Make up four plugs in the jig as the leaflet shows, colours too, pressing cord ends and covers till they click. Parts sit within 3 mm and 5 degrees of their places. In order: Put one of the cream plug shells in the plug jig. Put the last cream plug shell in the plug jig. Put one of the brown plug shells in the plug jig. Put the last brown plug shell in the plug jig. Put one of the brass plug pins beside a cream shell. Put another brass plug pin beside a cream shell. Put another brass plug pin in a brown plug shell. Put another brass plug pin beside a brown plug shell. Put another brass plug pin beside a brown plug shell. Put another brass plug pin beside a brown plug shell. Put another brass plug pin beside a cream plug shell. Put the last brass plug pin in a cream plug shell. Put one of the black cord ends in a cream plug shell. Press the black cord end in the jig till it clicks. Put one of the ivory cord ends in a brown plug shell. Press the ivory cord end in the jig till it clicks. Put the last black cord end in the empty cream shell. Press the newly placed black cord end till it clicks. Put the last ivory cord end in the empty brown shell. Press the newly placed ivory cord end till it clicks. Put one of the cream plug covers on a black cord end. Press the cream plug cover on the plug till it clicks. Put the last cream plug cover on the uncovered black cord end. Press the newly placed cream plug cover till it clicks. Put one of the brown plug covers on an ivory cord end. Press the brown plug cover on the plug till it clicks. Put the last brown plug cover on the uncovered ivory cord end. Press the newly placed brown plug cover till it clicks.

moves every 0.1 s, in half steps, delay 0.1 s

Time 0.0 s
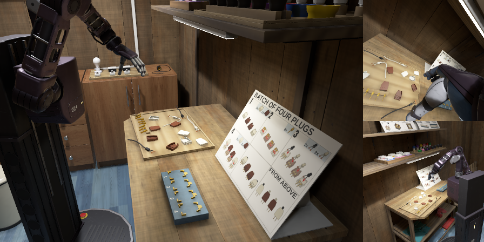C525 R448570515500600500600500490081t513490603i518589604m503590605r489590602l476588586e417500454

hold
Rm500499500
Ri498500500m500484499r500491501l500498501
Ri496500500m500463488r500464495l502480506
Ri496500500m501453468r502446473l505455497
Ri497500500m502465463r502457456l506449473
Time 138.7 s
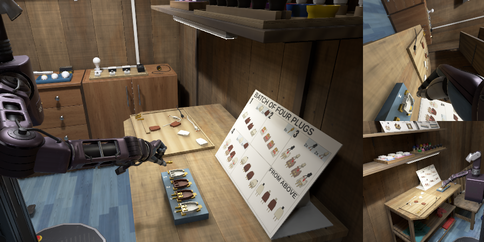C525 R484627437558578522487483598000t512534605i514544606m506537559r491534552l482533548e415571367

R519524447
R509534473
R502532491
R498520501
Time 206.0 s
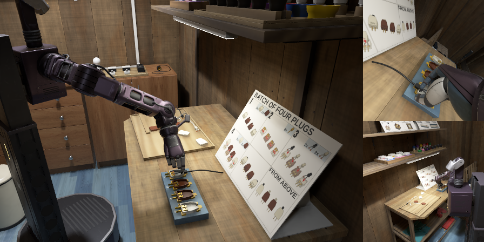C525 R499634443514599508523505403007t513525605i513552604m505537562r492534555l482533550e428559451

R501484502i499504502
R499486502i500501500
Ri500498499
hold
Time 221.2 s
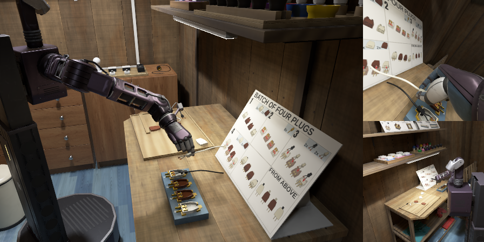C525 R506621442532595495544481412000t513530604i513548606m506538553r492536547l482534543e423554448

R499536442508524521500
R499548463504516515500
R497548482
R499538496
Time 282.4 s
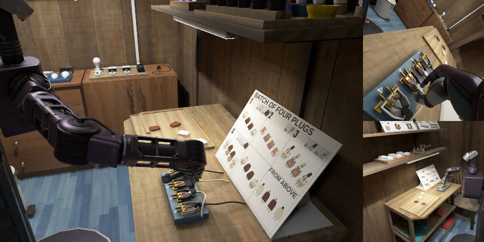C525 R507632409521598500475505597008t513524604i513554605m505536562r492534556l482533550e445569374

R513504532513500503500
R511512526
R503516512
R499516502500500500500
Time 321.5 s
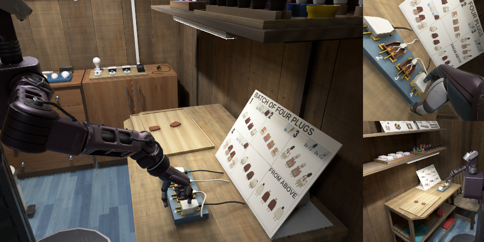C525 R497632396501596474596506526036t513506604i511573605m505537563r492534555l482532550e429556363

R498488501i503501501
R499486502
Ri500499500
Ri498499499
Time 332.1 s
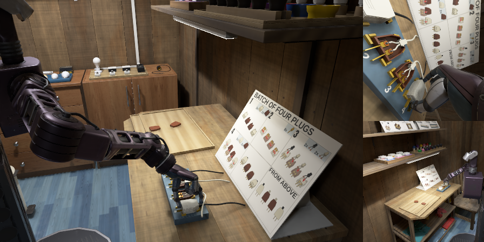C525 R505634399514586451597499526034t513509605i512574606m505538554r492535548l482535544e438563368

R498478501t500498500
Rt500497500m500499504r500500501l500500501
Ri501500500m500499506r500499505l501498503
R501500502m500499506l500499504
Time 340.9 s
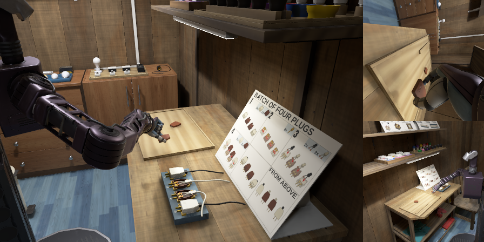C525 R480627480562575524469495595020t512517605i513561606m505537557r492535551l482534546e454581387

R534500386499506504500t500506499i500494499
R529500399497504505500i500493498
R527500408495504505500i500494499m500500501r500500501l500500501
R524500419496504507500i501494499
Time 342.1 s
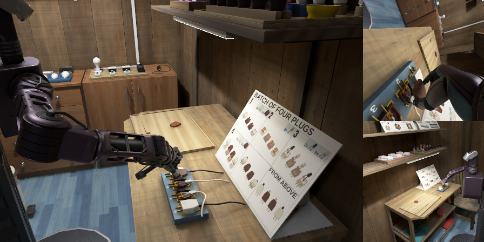C525 R496629425549586514475499597020t512516605i513561606m505537557r492535551l482534546e433561365

R500520500
hold
hold
R499500502
hold
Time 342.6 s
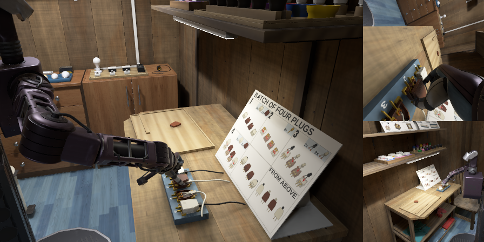C525 R496632425549586514475499597020t512516605i513561606m505537557r492535551l482534546e434562366

hold
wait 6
R499498504
hold
hold
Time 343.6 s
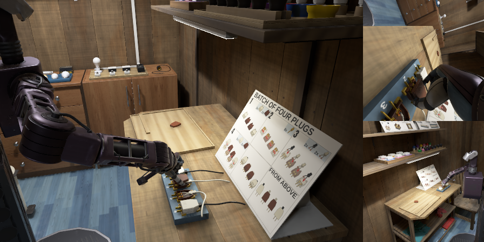C525 R496632425549586514475499597020t512516605i513561606m505537557r492535551l482534546e434562366

hold
R501502502500502500500
R501506502502502501500
R501508502
R501508502
R499506502
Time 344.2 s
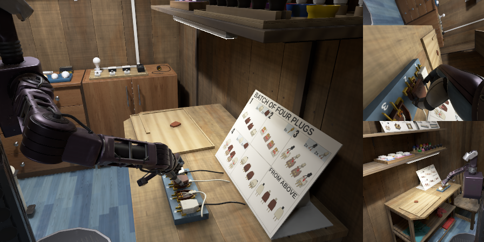C525 R497634425549586514476498597020t512516605i513561606m505537557r492535551l482534546e434563366

hold
R499500502
R499500502
hold
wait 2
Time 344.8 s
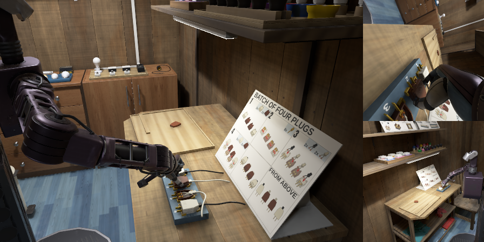C525 R497635425549586514476498597020t512516605i513561606m505537557r492535551l482534546e435563366

Rt500503500i500497500
Rt500501500i500500501
Rt500498500i500502500
Rt500496500i500504500
Rt500494500i500506499m500500501r500500501l500500501
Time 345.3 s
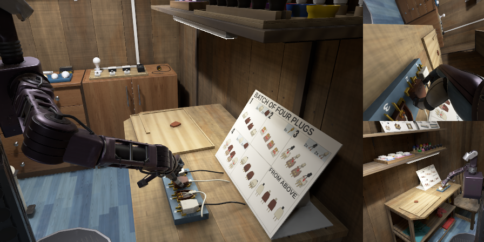C525 R497635425549586514476498597022t512516605i512563606m505537557r492535551l482534546e435563366

Rt500497500i500504499m500500503r500500502
Rt501499500m500500504l500500501
Rr500500502l500500501
R499498502m500500502l500500501
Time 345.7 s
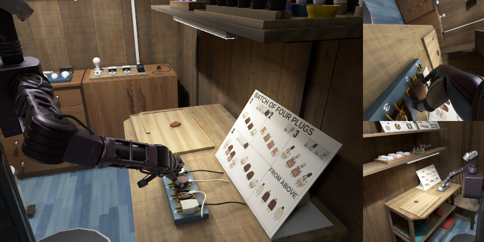C525 R497635425549586514476498597028t512511605i512567605m505537560r492535552l482534547e435563366

R499494502r500500502l500500501
R499488502i500499500m500500501r500499502l501499502
R499484502
R499486502
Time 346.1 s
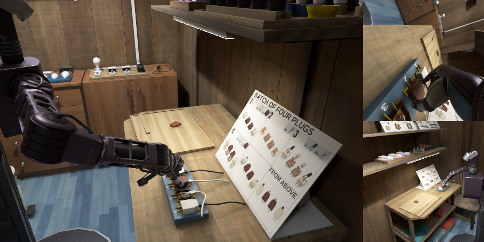C525 R497633425549586514476498597028t513511605i513567605m505537562r492534555l482533549e434563366

hold
R500498500
hold
hold
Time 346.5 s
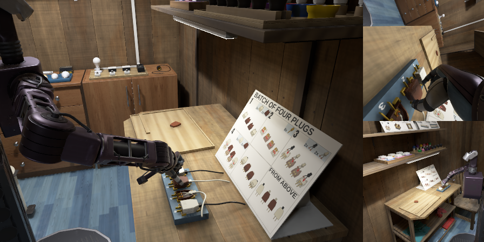C525 R497632425549586514476498597028t513511605i513567605m505537562r492534555l482533550e434562366

R503496495493500506500
R506494490489500513500
R510494485485502523500
R512494482482502525500
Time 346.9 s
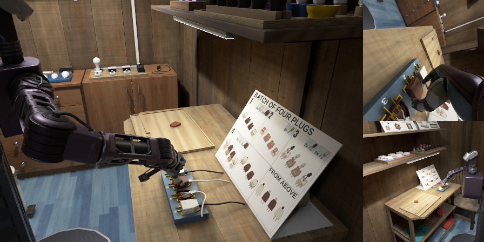C525 R497631423543590510476501597028t513512605i513567605m505537562r492534555l482533550e435562366

R511494480481502524500
R510496483485502521500
R506502490491500513500
R501508498
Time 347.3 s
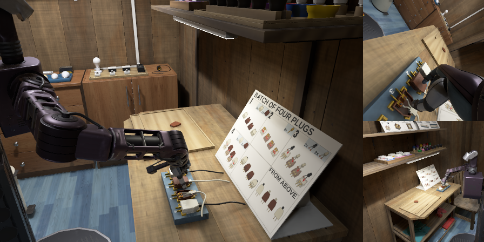C525 R499631419528596499476508597028t513512605i513567605m505537562r492534555l482533550e439564369

R498512501498500501500
R498514501
R500518500
R500522500i501501501
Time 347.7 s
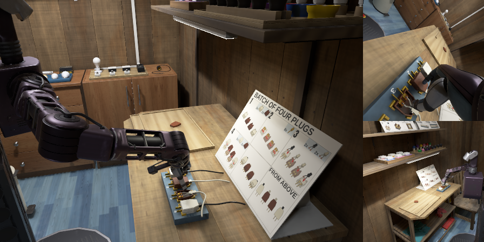C525 R499632419528596499476508597027t513512605i512566605m505537562r492534555l482533550e440565370

hold
R502518499i502502501
R502508499
R502498499i503503502
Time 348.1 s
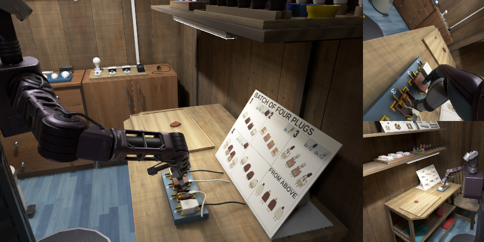C525 R499632419528596500476507597027t513512605i511565605m505537562r492534555l482533550e440565370

R501492502i503503501
R499486502
hold
R499492502i499499500
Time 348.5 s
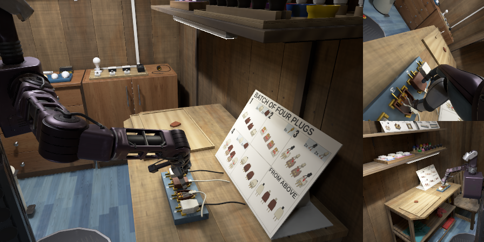C525 R499630418527596498476509597029t513511605i514569606m505537562r492534555l482533550e440565370

hold
hold
hold
R496502507504500493500
R491504515510500485500
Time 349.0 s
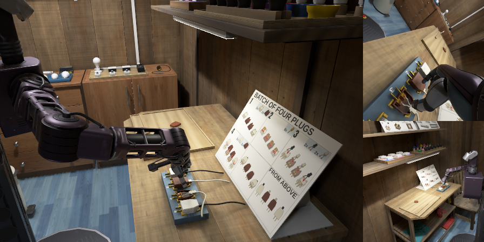C525 R499630419527596498476509597028t513511605i513567606m505537562r492534555l482533550e440564370

R487504520515498479500
R483506523518498475500
R485506523518500475500
R489506520515500479500
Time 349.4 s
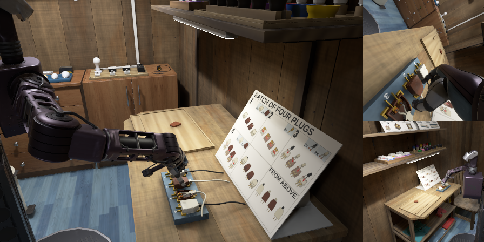C525 R498631422540591507476503597028t513511605i513567606m505537562r492534555l482533550e436563367

R493512514509498487500
R498518507
R499518502500500500500
R499512502
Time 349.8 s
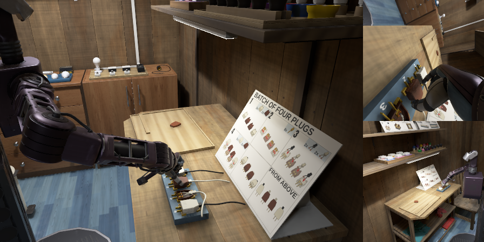C525 R497633425549586514476498597028t513511605i513567606m505537562r492534555l482533550e434562366

hold
hold
hold
Rt500505500i499495500
hold
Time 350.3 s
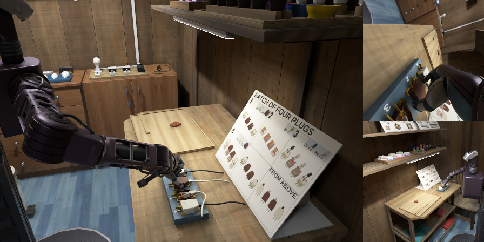C525 R497635425549586514476498597028t513511605i513567606m505537562r492534555l482533550e435563366

Rt500505500i500494500
Rt500505499i500492499
Rt500500499i500492499
Rt500504499i500494499
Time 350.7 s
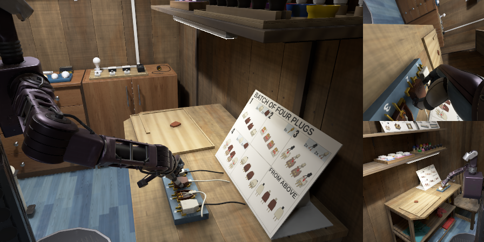C525 R497635425549586514476498597021t513516605i513562606m505537562r492534555l482533550e435563366

Rt500510499i501491498m500500498r500500498l500500498
Ri501492498m500500497
R500498500r500500497l500500498
Rt501508499m500500497l500500498
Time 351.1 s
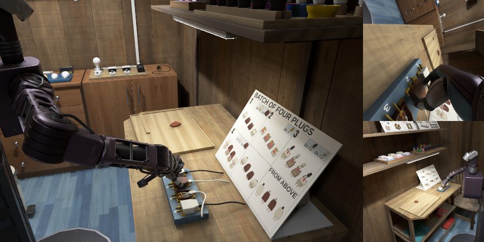C525 R497635425549586514476498597020t512516605i512560605m505537560r492534554l482533548e435563366

R500496500r500500498
Rm500500497r500500498l500500498
hold
R499496502t500509498m500500497r500500498l500501498
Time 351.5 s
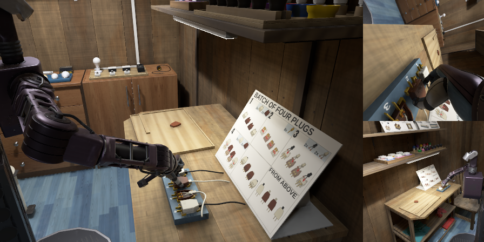C525 R497634425549586514476498597020t513516605i512560605m505537557r492533551l482533546e435563366

hold
hold
Rt500508499m500501499r499501499l500501499
hold
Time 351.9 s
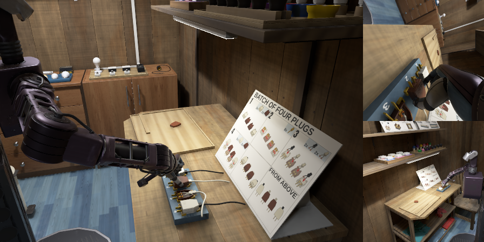C525 R497634425549586514476498597020t513516604i512560605m506537554r492533550l482534544e435563366

hold
hold
Rr500501499
hold
R499498502
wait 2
R499502502500498500500
R499504502
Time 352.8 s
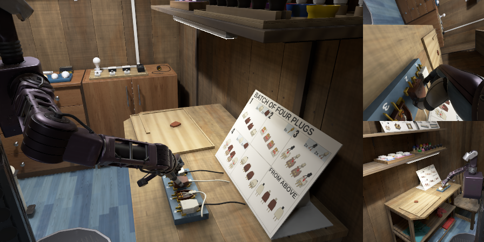C525 R497634425549586514476498597020t513516605i512560605m505538554r491535548l482535543e435563366

R499504502500498500500
hold
hold
hold
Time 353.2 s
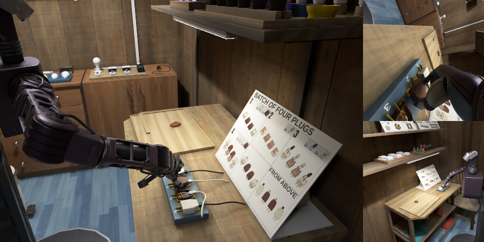C525 R496635425548586515474498597020t513516605i512560605m505538554r491535548l482535543e435563367

Rt500504499i501496499
Rt501500500i500499500
Rt500498500i500502500
Rt500496500i500504500
Rt500495500i500506500m500499502r500500502l500500501
Rt500497500m500499505l500498502
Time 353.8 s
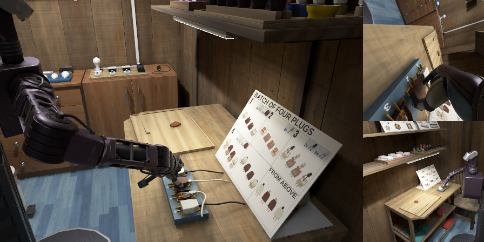C525 R496635425548586515475498597025t513513605i512563605m505538554r491535548l482535543e435563367

Rt500499500m500500505r500499505l501498503
Rt500501500m500500505r500500503l500499502
R501496502m500500504r500500503l500500502
R501492502r500500502
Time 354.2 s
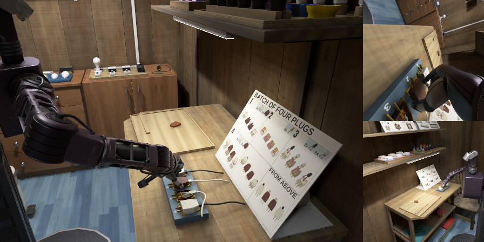C525 R496635425548586515475498597028t513511605i512567605m505537560r492535552l482533546e435563367

R498486501l500500501
R498478501m500500501r500500502l500500501
R499480502l501500501
R499488502r500500501l501500501
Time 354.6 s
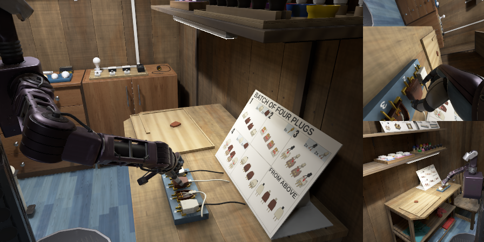C525 R497632425548586514475498597028t513512605i512567605m505537562r492534555l482533548e434562366

Rr500499501l500500501
Rl500500502
hold
R500496506t500499500i500501500
R499486521497496503500
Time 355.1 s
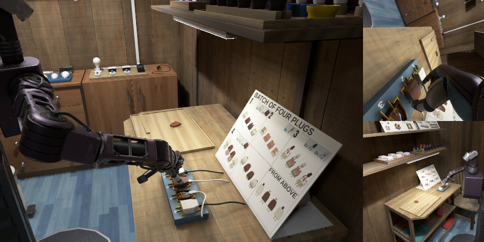C525 R496631425548586514475498597028t513512605i512567605m505537562r492534556l482533550e434562366

R497476544491490506500
R495478582485482514500
R495490615483474521500
R497498635479470524500e595548587
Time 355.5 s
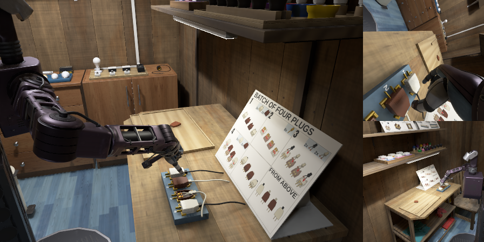C525 R496627436541590512466503594029t513511605i512568605m505537562r492534556l482533550e438564369

R496498642480468526500
R495496638482468525500
R493498630484470525500
R493498614487472520500
